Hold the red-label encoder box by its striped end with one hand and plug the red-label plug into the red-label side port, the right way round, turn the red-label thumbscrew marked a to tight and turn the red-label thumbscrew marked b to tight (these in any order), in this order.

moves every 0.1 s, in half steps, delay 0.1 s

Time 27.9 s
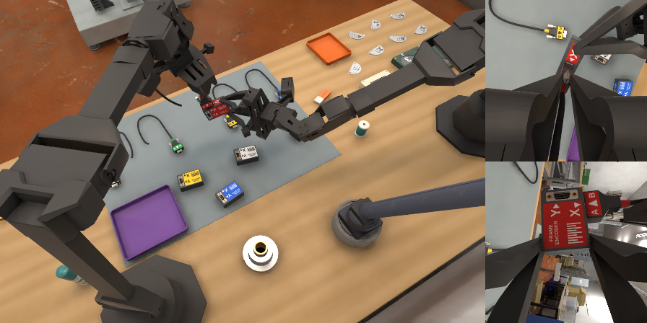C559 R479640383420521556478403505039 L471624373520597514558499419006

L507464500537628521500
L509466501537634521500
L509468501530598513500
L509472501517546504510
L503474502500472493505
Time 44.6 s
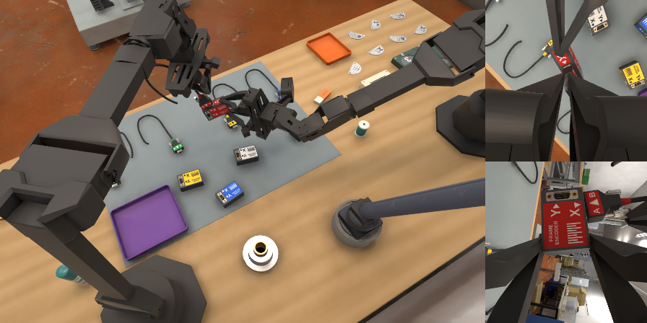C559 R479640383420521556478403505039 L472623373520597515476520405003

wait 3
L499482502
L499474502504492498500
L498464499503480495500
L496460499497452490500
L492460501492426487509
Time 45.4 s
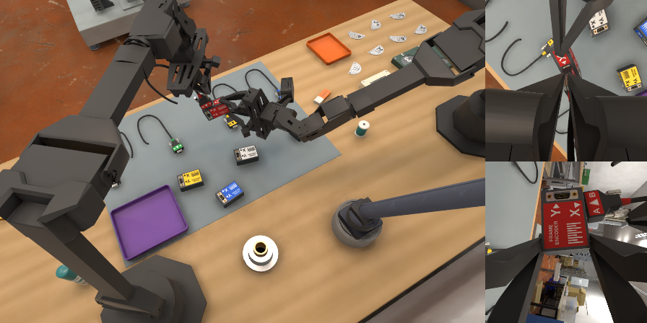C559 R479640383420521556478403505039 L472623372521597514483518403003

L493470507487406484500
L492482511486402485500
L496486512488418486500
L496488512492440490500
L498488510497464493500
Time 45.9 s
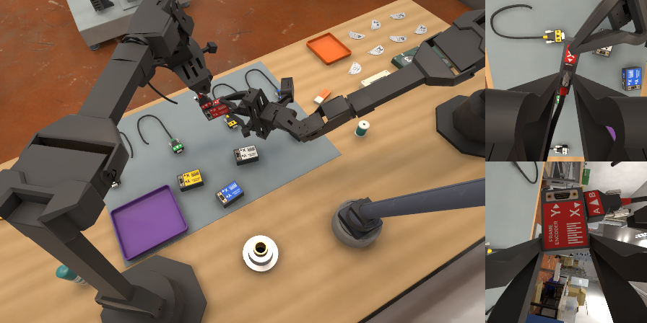C559 R479640383420521556478403505039 L471622373520597515545504411012

hold
L499486509
hold
L500486507506498499503
L499480502507496497500
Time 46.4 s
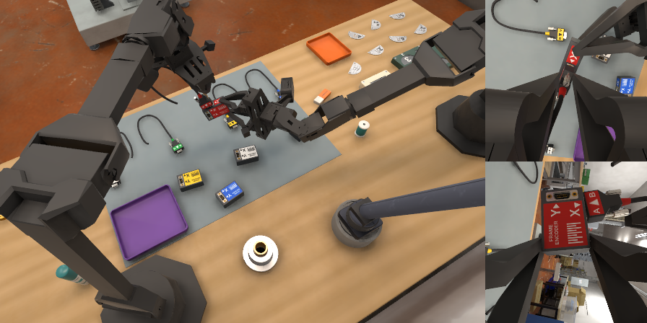C559 R479640383420521556478403505039 L471623373520597514554501416012

L498474496507492497500
L496472495506490495500
L495472494506490495500
L495480497505494496500
L498492499504496498500
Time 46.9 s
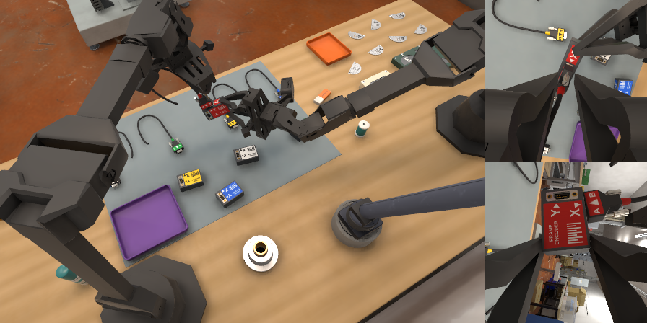C559 R479640383420521556478403505039 L471622373521597515558500418015

L500498500503498500500
L499502502
hold
hold
hold
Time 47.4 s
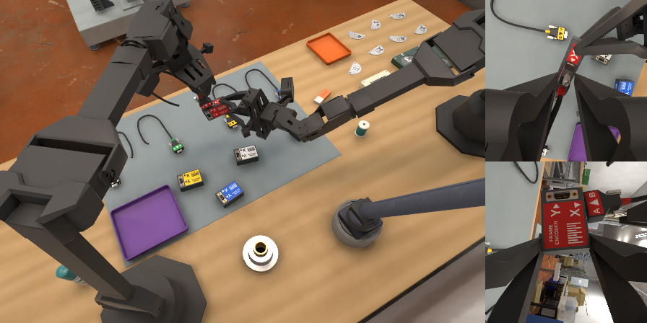C559 R479640383420521556478403504039 L470624373521597515559500419015

hold
L500494500503500500495
hold
hold
hold
L502490501508526503496
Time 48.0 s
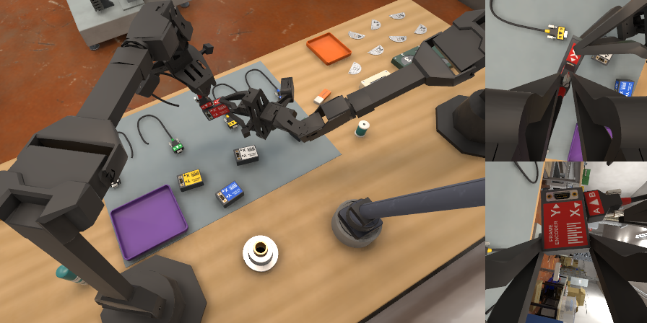C559 R479640383420521556478403504039 L470624373521597515559500419011

L504490501518572510500
L507490500527614517500
L508490499532636520500
L508488499529618518497
L507486500519574511500
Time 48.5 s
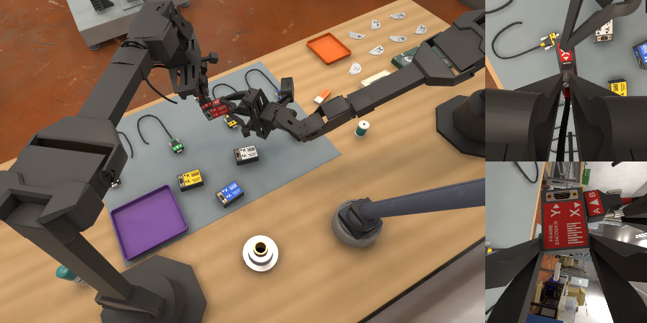C559 R479640383420521556478403504039 L471624373521597515498516401006

L504484501506508499505
L500484500491440489500
L497484500481390482500
L494484501474364477500
L493484503479382481500
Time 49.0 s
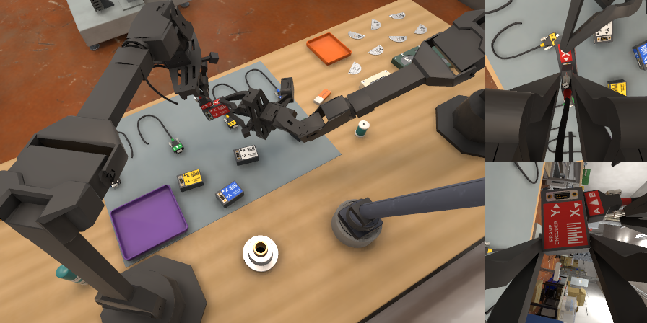C559 R479640383420521556478403504039 L471624373521597515519511402010

L496484502489424488500
L499484502504492498496
L504484501519560508500
L507484500527612517500
L508484499534636521500
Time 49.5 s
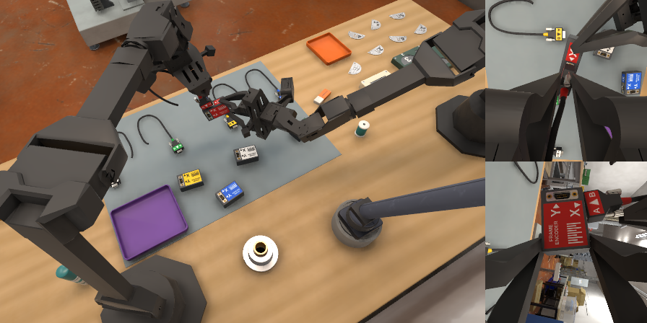C559 R479640383420521556478403504039 L470624373521597515539506408010

L508484499529618518500
L507484500519574511500
L503484500506508499504
L499484502491440489500
L496484502481390482500
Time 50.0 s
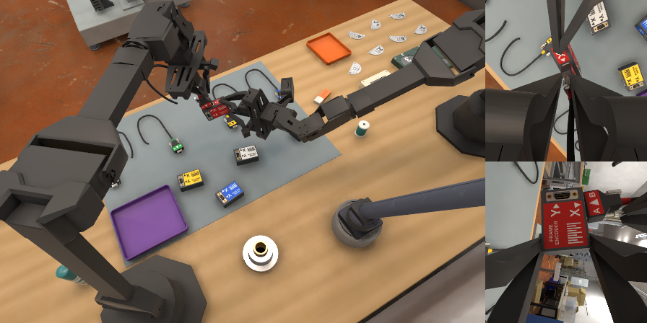C559 R479640383420521556478403505039 L471624373521597515483519403010

L493484503474364477500
L490484503479382481500
L493484503489426488500
hold
L496484502
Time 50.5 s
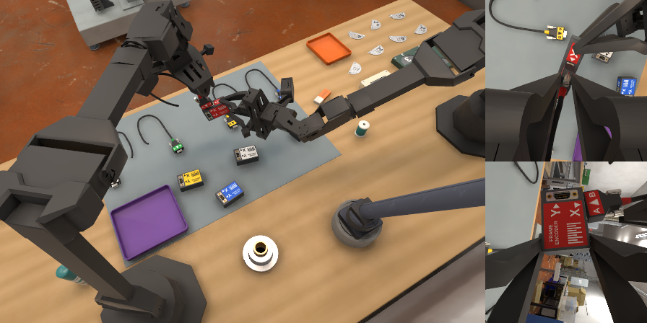C559 R479640383420521556478403504039 L470624373521597515557501418010

hold
L499484502510524502497
L503484500519570511500
L507484500529612518500
L508482499534636521497
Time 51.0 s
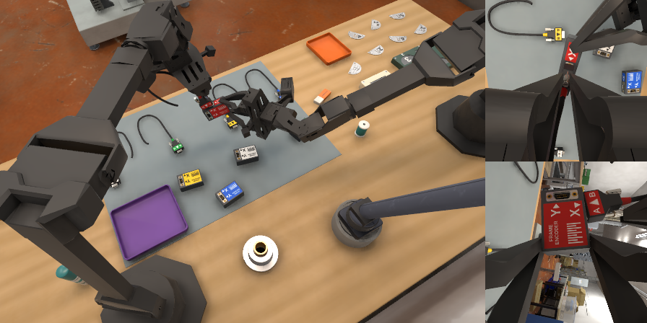C559 R479640383420521556478403504039 L470624373521597515537506407006

L508482499529618518500
L508484499520574509500
L504482501506506499510
L500478503491438489505
L498476503481388479500
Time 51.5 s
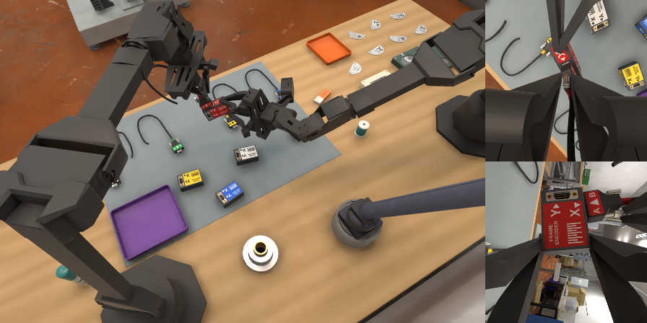C559 R479640383420521556478403504039 L471624373521597515483519403013

L495474504476364476500
L492476504481382479500
L494476505489426488500
L498476503504492498497
L503476502519562508500
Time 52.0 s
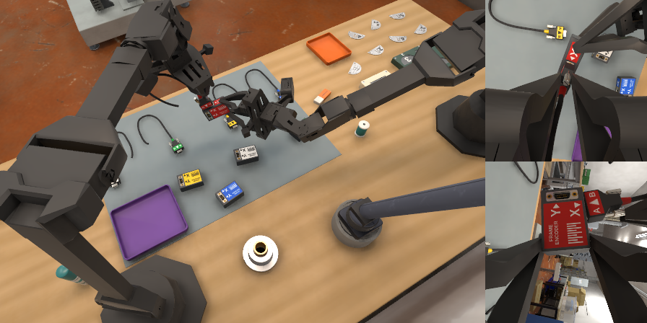C559 R479640383420521556478403504039 L470624372521597514557500418007

L508476503530612516497
L509476504537636521500
L509476504532618517500
L508478503524574512508
L505478503507508500510
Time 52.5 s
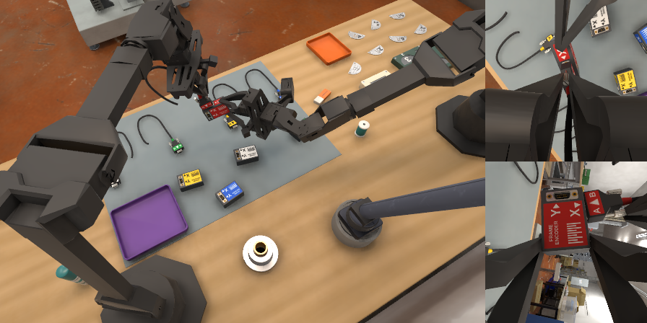C559 R479640382420521556478403505039 L470624372521597514483518403005

L500478503494440488505
L497478505482390480500
L495476504477364477500
L492476504482382480500
L495476504492428487500
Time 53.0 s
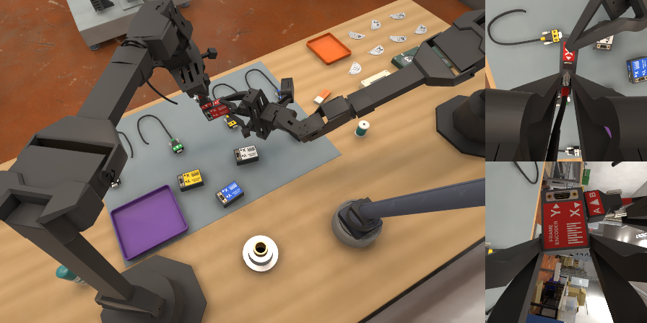C559 R479640382420521556478403505039 L470624372521597514539505408010

hold
L498476503504492498500
L498476503506496499500
hold
hold
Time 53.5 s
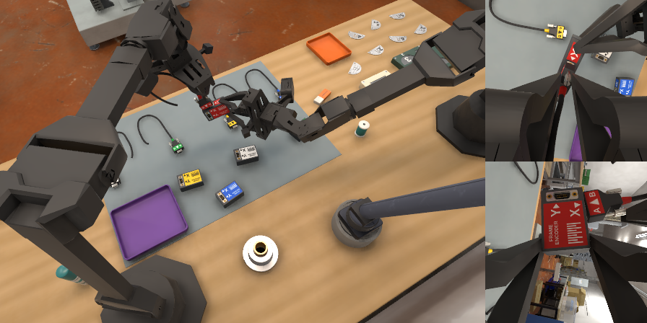C559 R479640382420521556478403505039 L470624372521597514557500418010

L503476502514538505497
L506476502524580512500
L507476500530612516500
L509476501530614516497
L509476501524582512500
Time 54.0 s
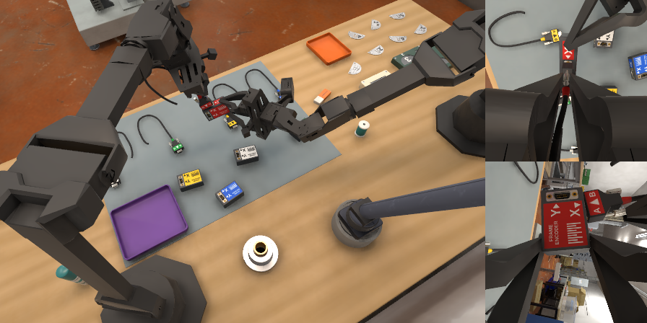C559 R479640383420521556478403505039 L470624372520597514516511402005

hold
L507476500510516500508
hold
hold
hold
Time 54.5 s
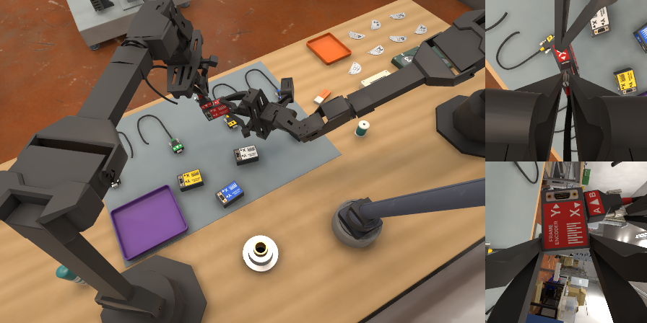C559 R479640383420521556478403505039 L470624372521597514489517402005

L506498502505502496490
L507516500502502494500
L508532499500502493500
L508540496
L508540496499502494500
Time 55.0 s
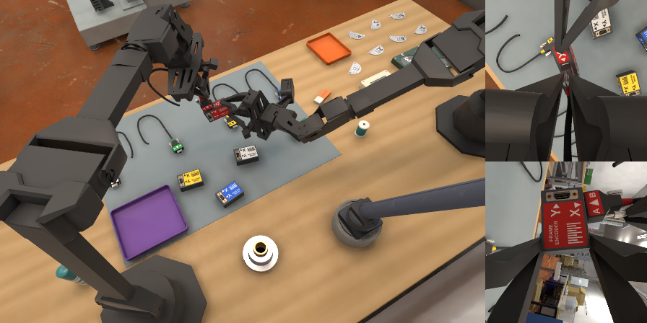C559 R479642383420522556475403504039 L471626373523596515489518402005

L509538494496504495500
hold
L506522495497502498500
hold
hold
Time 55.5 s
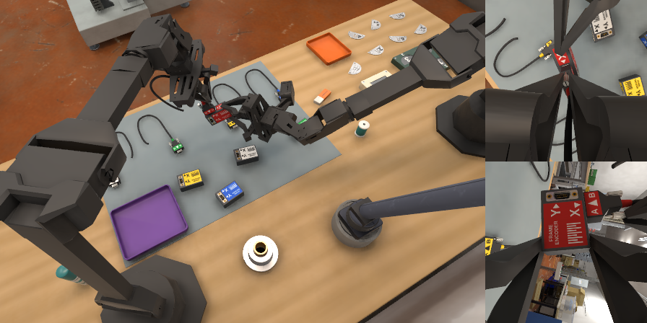C559 R480645383421524556473404503039 L471630373526595516489519402005

hold
L506482495500506503500
L508454496505510506500
L507440497506512509500
L509438501510510507500
L508446503
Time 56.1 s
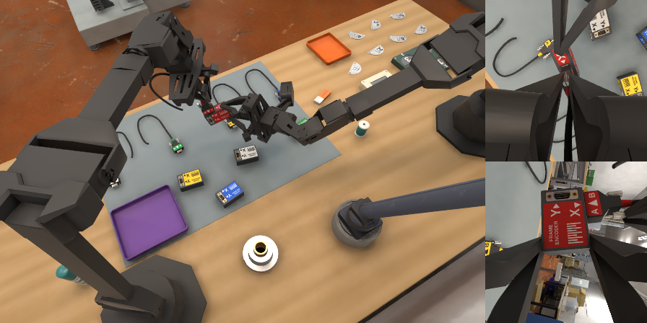C559 R479644382420523556476403504039 L471628372524596514486518403005

hold
hold
hold
R496456499 L501464498512512501510
R494456498 L495462494517526504507
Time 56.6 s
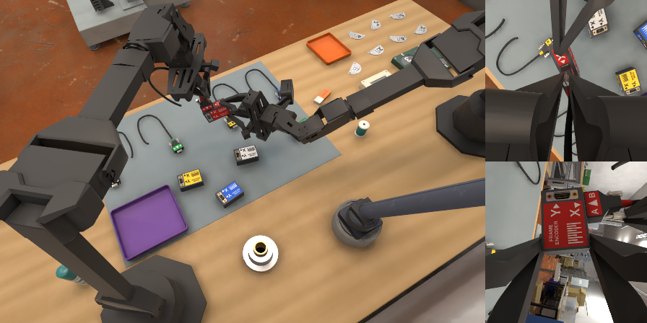C559 R479641382420521556478403504039 L471625372522597514484518403005

L492460487526554508500
R494454498500500510500 L488464482534578511500
R495456497 L488470482538594515500
L486476485540600516500
L486478488538600515500
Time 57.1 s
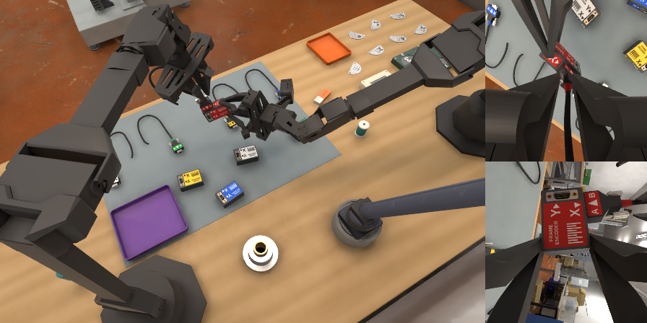C559 R479641382420521556477403504039 L470623370522596518445527421012

L487480491538602515500
L485480494537602514500
L485482497537602514500
L486486502535602513500
L487490508532604513500
